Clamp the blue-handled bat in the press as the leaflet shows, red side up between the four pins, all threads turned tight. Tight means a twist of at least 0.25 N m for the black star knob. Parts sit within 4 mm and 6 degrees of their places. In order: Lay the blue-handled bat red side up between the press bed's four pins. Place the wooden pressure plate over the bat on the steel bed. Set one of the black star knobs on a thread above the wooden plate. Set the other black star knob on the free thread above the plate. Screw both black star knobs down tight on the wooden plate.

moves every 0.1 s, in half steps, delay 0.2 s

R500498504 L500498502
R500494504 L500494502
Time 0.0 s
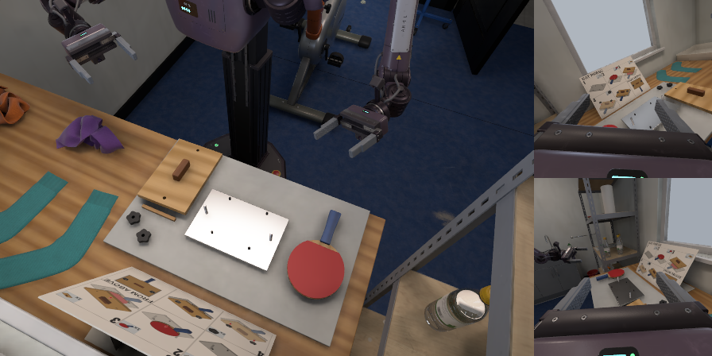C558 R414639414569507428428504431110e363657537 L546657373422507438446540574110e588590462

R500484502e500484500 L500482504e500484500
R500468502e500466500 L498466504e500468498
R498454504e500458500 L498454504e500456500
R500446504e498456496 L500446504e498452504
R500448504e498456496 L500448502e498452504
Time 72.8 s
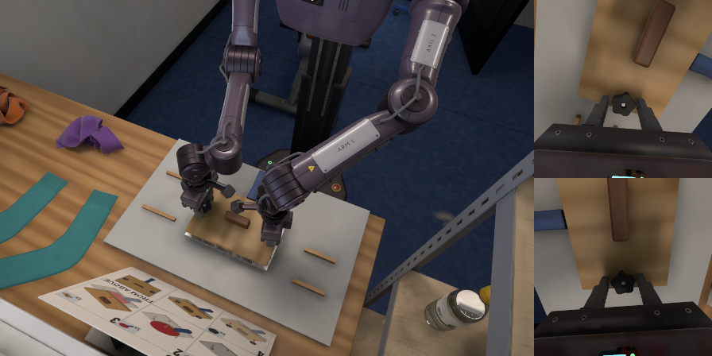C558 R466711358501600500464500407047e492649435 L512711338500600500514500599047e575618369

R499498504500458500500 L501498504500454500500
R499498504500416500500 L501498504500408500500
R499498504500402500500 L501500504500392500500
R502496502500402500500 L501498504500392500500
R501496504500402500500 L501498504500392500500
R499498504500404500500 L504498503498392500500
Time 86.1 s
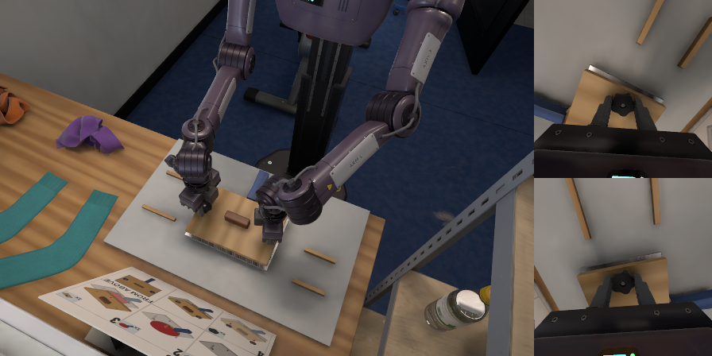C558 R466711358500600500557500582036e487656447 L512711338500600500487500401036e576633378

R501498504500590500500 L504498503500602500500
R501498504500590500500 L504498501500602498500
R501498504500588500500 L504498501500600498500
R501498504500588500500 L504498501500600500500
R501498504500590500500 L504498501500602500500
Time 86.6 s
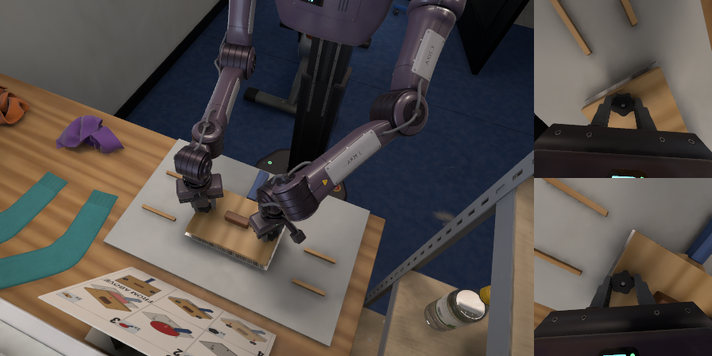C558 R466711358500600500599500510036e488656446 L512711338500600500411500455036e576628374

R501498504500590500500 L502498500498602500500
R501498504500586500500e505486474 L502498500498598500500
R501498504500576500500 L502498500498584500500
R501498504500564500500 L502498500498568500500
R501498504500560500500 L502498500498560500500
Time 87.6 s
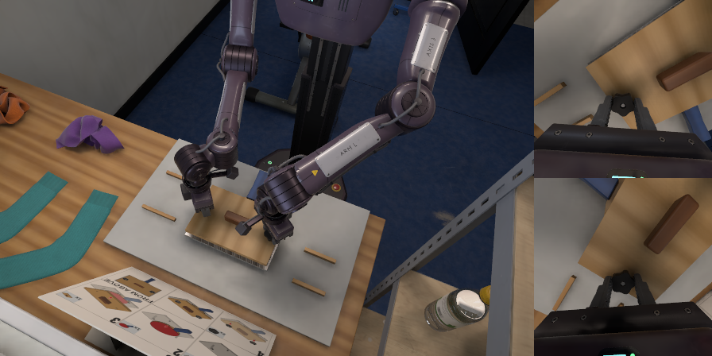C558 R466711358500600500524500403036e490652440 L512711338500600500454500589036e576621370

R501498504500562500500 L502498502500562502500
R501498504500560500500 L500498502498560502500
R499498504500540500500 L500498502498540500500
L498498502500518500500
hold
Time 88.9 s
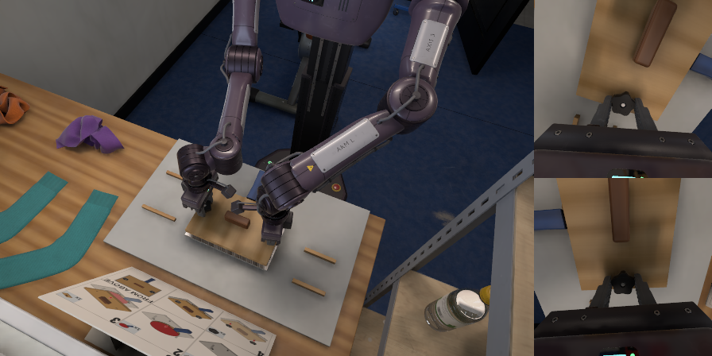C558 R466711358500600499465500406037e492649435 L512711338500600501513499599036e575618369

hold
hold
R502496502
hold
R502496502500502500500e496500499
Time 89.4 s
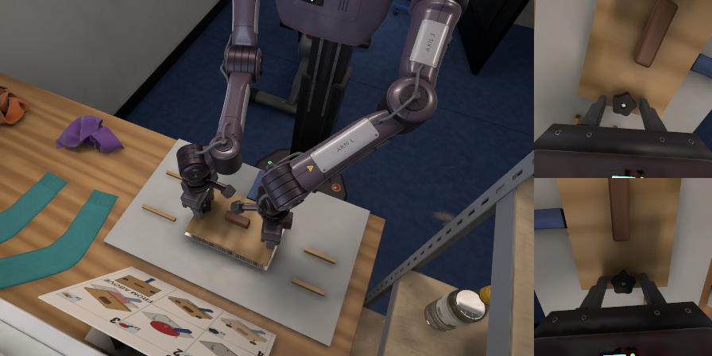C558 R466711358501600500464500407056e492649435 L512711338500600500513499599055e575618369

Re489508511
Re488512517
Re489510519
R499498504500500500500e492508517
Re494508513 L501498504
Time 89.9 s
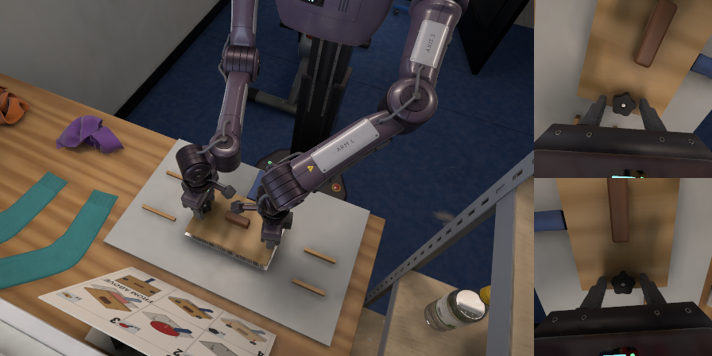C558 R466711358500600500464500407056e490652438 L512711338500600500513500599055e575618369

Re496506512
Re497506510
Re497504508
R502496502498500500500 L501496504497500504500
R499492504494500501500 L502490502495500507500
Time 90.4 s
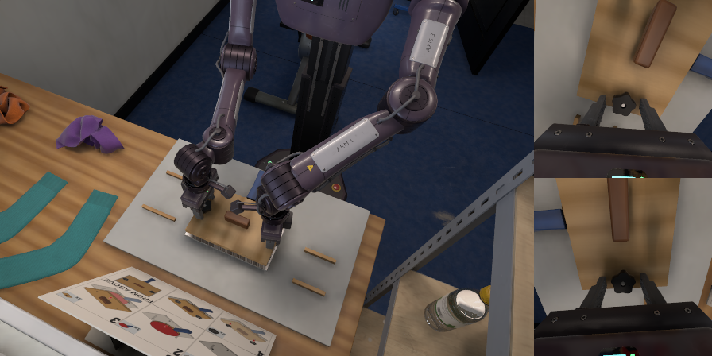C558 R466711358500600500464500407056e488655444 L512711338500600500513500599055e575618369

R499484504485500504500 L504484503494500511500
R502476502479500507500 L502476502491500519500
R497466504472500510500 L506466501486500526500
R493456507466500512500e510522560 L510456499484500532500
R487448510464500511500 L517448496483500534500
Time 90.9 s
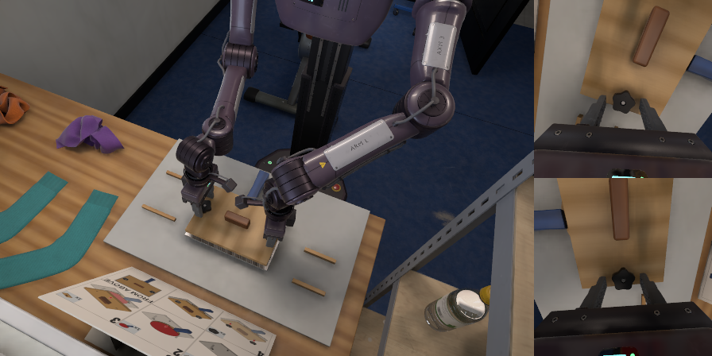C558 R466708358497600490464490407056e489658450 L512708338491599496513505599055e585619367

R478442511464500511500 L523440493483500534500
R474442511466500512500 L525442491486500532500
R474446511470500510500 L525446491488500529500
R479458509477500507500 L519458494491500521500
R483472508485500504500 L513472496492500515500
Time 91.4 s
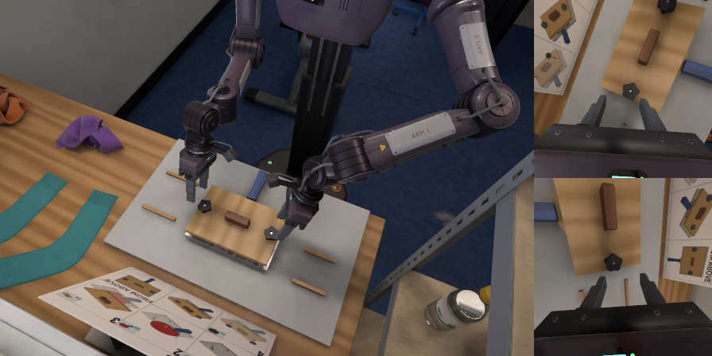C558 R462694360486590459467457416056e494663467 L517694336461590481508524597055e616618367

R489486505494500503500 L506486499
hold
hold
hold
hold
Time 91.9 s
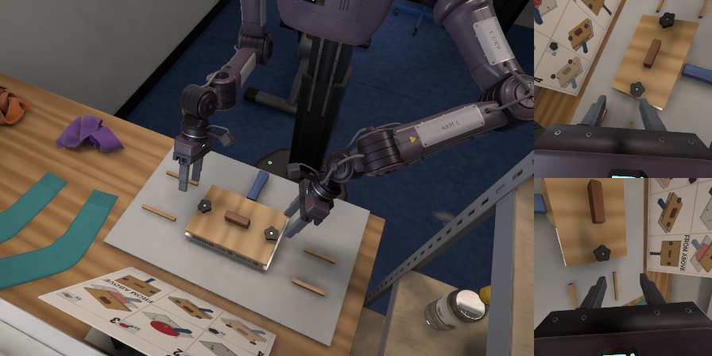C558 R458687362483584449469446422056e499663471 L521687335451584476505530595055e626616370

hold
hold
R502500502
hold
hold
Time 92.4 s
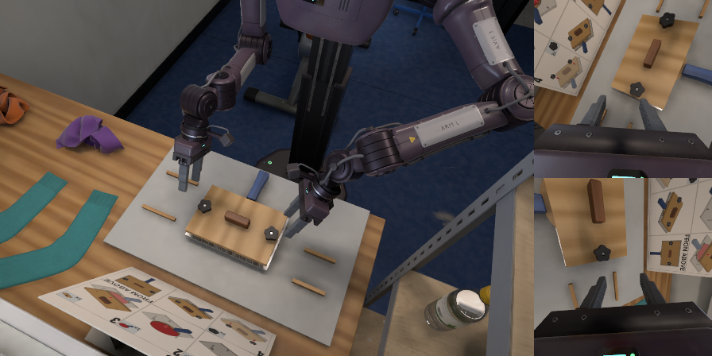C558 R458687362483584449469446422056e499663471 L520687335451584477505530595055e626616370

R500498502498500500500
hold
hold
hold
R499500504
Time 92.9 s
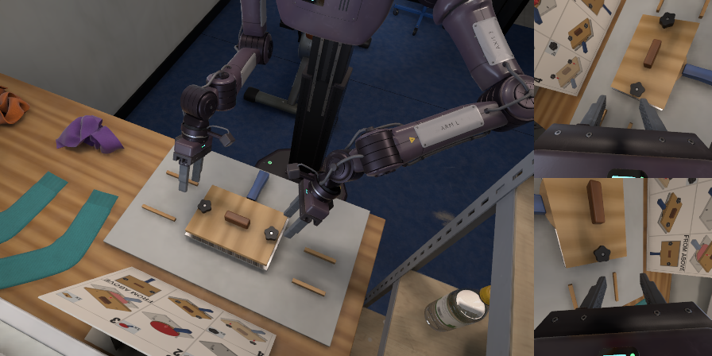C558 R458687361483584448469446422056e499663471 L520687335451584477505530595055e626616370

hold
hold
hold
hold
hold
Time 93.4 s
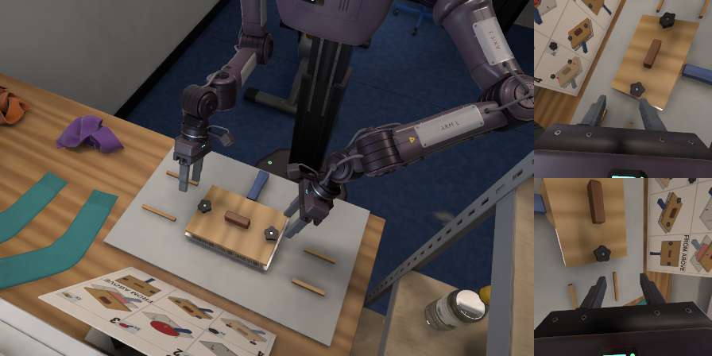C558 R458687362483584448469446422056e500663471 L520687335451584477505530595055e626616370

hold
hold
hold
hold
hold
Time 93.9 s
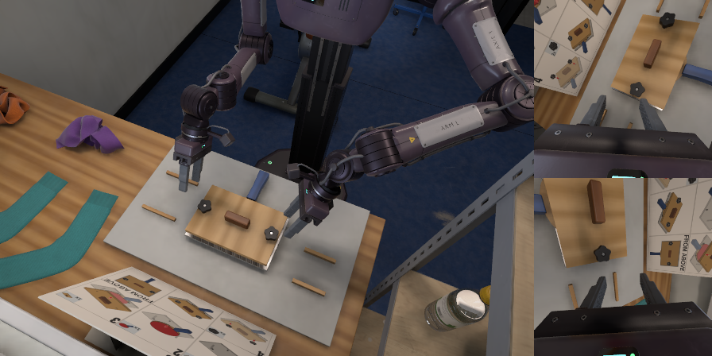C558 R458687362483584448469446422056e500663471 L520687335451584477505530595055e626616370

done
